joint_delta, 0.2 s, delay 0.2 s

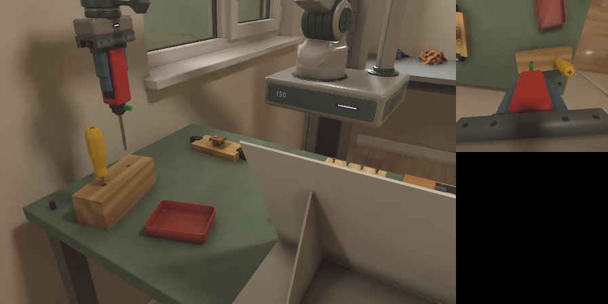R joints 7 44 -18 73 14 66 47, 649 -186 263, -1 0 -100, 95 30 -1, 42. Torso joints 600. Base. Camera 1023 386 426, -71 -55 -45, -61 79 -1

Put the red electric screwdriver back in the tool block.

R503514503514504472495490
